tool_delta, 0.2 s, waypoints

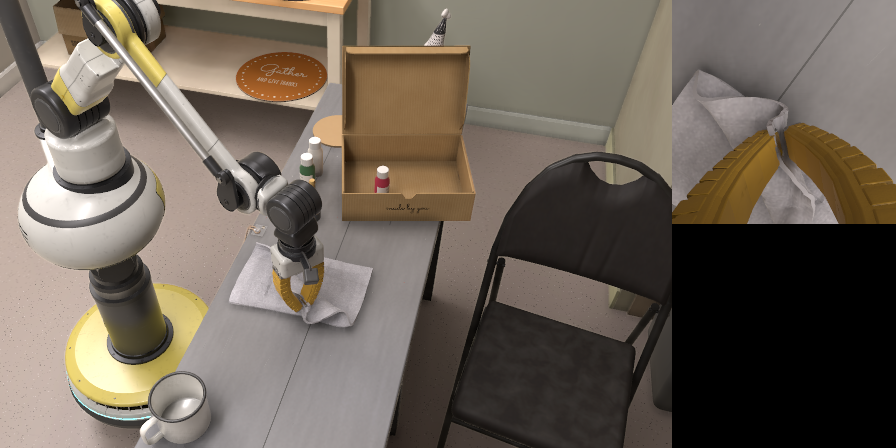R -73 1002 800, 0 100 0, -85 0 -52, 3. Camera 1054, 0 70 71, 100 0 0

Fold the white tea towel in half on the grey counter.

R474436454500500454502
